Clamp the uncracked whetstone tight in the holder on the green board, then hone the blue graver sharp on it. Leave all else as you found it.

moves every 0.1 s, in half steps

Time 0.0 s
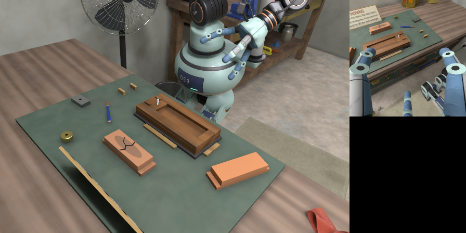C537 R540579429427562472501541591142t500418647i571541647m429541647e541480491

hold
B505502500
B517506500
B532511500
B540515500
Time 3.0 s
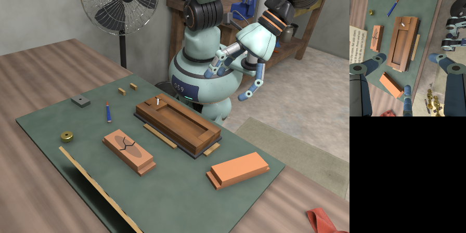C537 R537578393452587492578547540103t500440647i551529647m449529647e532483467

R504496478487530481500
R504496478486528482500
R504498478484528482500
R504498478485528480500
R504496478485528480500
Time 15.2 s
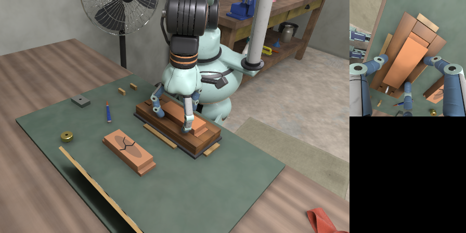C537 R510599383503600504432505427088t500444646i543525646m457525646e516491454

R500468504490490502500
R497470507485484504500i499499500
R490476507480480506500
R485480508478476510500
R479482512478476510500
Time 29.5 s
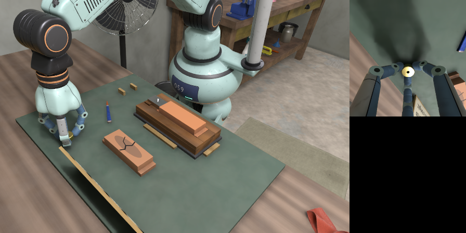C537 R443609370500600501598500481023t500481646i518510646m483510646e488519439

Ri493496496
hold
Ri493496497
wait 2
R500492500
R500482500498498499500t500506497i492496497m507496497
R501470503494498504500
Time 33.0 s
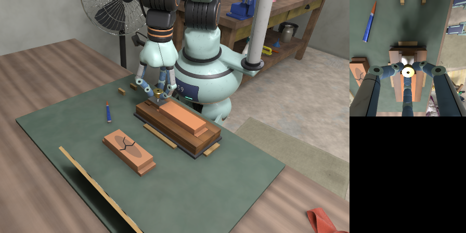C537 R496594401500600501596500527023t500482645i517510646m483510646e515483471

R498504499
R497508501
R499508502
R500510500
R500510500
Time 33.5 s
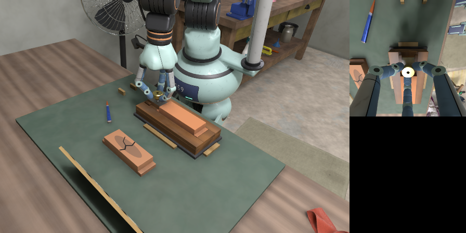C537 R496596401500600501596500527023t500482645i517510646m482510646e514483470

R500510500
R500508500t500506498i493493496m509495496
R500498500
hold
hold
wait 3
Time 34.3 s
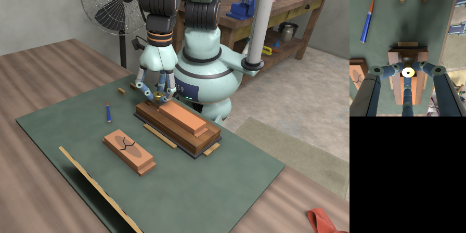C537 R496597401500600501596500527023t500482646i517510645m482510646e514483470

R499500502500542500500
R500502500500586500500t500507497i491494496m510494496
R500502500500600500500m510493495
R500502500500602500500
R501502498501602498500i490494495
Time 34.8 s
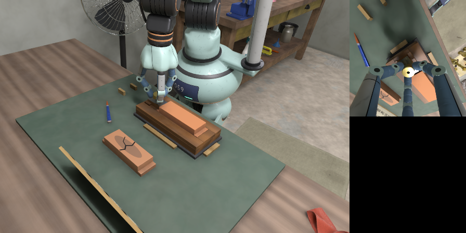C537 R496597401500600501591501458023t500482646i518509646m483510646e514483470

R501502498501602498500
R501502498500600500500
R501502498500600500500
R501502498498602499500
R501502498498602499500
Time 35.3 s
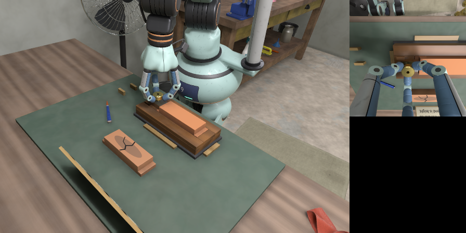C537 R496597401500600501527501404022t500481646i518509645m483509645e514484469

R500502500500600500500i490496496m508494496
R499502497500602500500
R499502497500602500500
R498502499498602499500
R498502499498602499500
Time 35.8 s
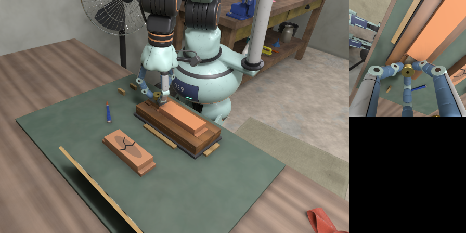C537 R496597401500600501429500429022t500481646i517509645m483509645e514484469

R498502499500602500500
R498502499500602500500
R498502499500602500500
R498502499500602500500
R498502499500600500500
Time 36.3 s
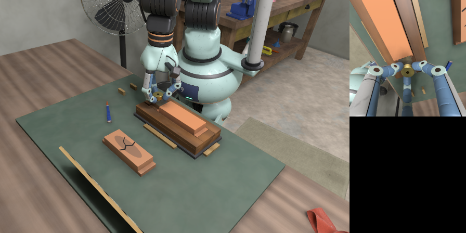C537 R496597401500600501402500518022t500481646i517509645m483509645e514484469

R498502499500602500500
R498502499500602500500t500509496m509495496
R500500500500602500500
R500500500500602500500
R500502500500600500500
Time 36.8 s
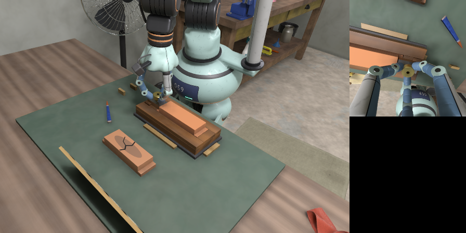C537 R496597401500600501459499591022t500482646i517510645m482509646e514484469

R499502502500594500500
R499500502500560500500
Ri492494496
R500502500
R500502500500500500500
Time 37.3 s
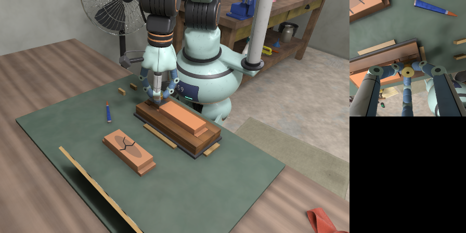C537 R496597401500600500503500600022t500482645i517509645m482509646e514484469

Rt500506498i494496497m507496497
R500502500500498500500t500502499i498499499m503499499
R500502500500494500500t500499500i501501500m499500500
R500502500500486500500t500497500i503502500m497502500
R500502500502472501500t500497500
R500500500502440501500
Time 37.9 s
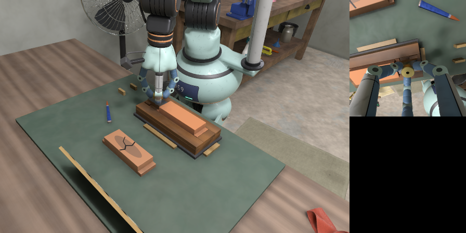C537 R496597401500600501495499600027t500479646i519511646m480510646e514484469

R500498500500408500500i501500500
R500498500498394499500t500498500i501500500
R500498500500392500500t500497501i501501501m499501501
R500498500499392502500i502501501
R500500500500392500500m499501501
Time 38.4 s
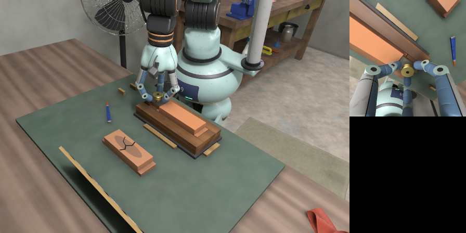C537 R496597401500600501414499551033t500476646i521512646m479512646e515483470

R500500500500392500500
R498500499500394500500m500501500
R500500500500394500500
R500500500500392500500
R500500500500392500500
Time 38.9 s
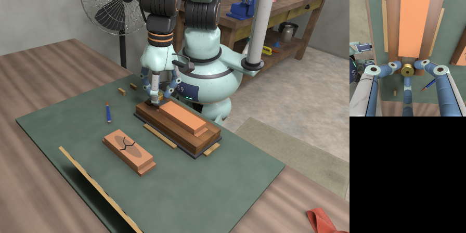C537 R496597401500600501411500453034t500475647i522512646m478513647e514483470

R500500500500392500500
R500500500500392500500
R500500500500394500500
R500500500500392500500
R500500500499392502500
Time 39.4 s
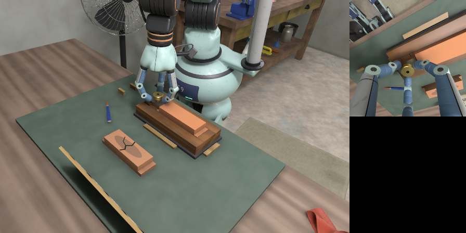C537 R496597401500600501494501400034t500475647i522512646m478513647e514483470

R500500500499392502500
R500500500502392501500
R500500500502392501500
R500500500500392500500
R500500500500394500500
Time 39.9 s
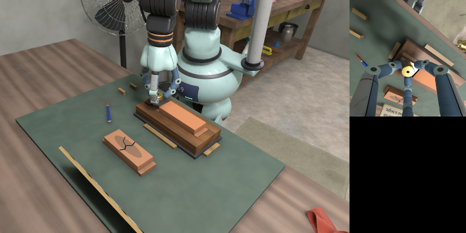C537 R496597401500600501582500443034t500475647i522512646m478513647e514484470

R500500500500394500500
R500500500500392500500
R500500500499394502500
R500500500499392502500
R500500500500392500500
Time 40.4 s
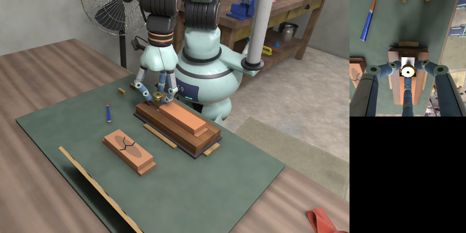C537 R496597401500600501592500540034t500475647i522512646m478513647e515483470

R500500500500392500500
R500500500500398500500
R500500500500438500500
R500500500500478500500
hold
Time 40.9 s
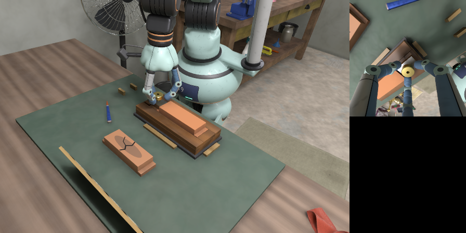C537 R496597401500600501546499589034t500475647i522512646m478513647e514484469

hold
R500500500500502500500t500505500i496498500m504497500
R500500500500506500500
R500500500500516500500t500505500i496498500m504497500
R500500500500528500500t500505500i496498500m505497500
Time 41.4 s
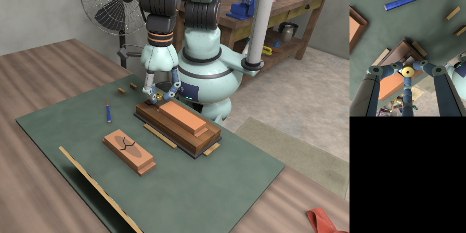C537 R496597401500600501551499586026t500480647i519510647m481511647e514484470

R500500500500560500500t500503500i496498500m501500500
R500500500500592500500t500502499i498499499m502499499
R502500501500604500500t500505498i494497497m507496497
R502500501500606500500t500509496i489494494m511492494
R500500500500608500500t500511495i487493493m513491493
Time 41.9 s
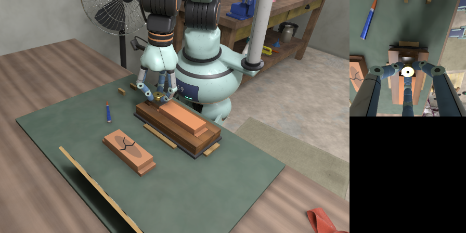C537 R496597401500600501594500533024t500481647i517509647m483510647e515483470

R500498500500608500500
R500498500500608500500i488494494m512493494
R500498500500606500500
R501498498499606497500m512492494
R501498498499608497500
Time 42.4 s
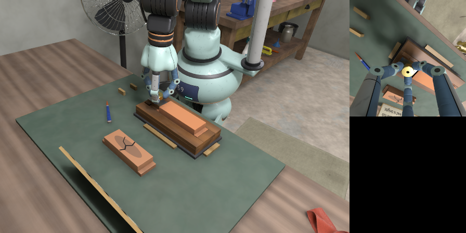C537 R496597401500600501571500429022t500481647i517509646m484510646e515483470

R500498500500608500500
R500498500500608500500
R501498498500608500500
R501498498500608500500
R500498500500608500500
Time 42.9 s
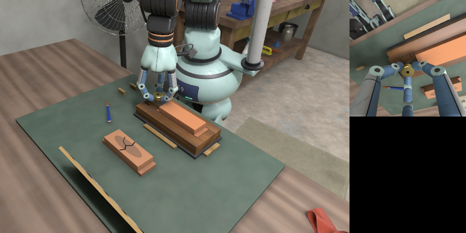C537 R496597401500600501476501403022t500481647i517509646m483510647e515484469

R500498500498608499500
R500498500498606499500
R500498500500608500500
R500498500500608500500
R500498500500608500500
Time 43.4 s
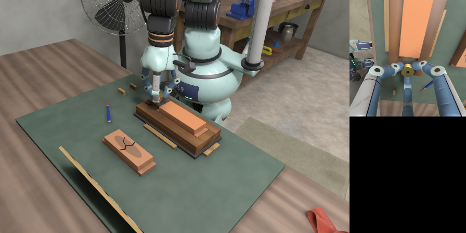C537 R496597401500600501405500469022t500481647i517509646m483510647e515483470

R500498500498608499500
R500498500498606499500
R500498500500608500500
R500498500500608500500
R500498500500608500500
